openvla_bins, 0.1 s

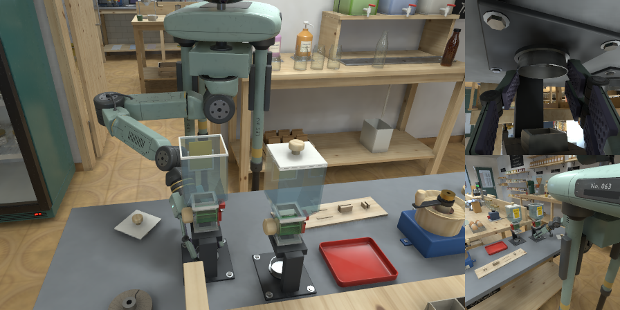R -68 226 824, 38 88 -27, 87 -24 44, 54. Base. Camera 637, 1 -87 -49

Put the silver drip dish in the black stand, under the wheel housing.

128 128 128 128 128 128 102 128 128 128
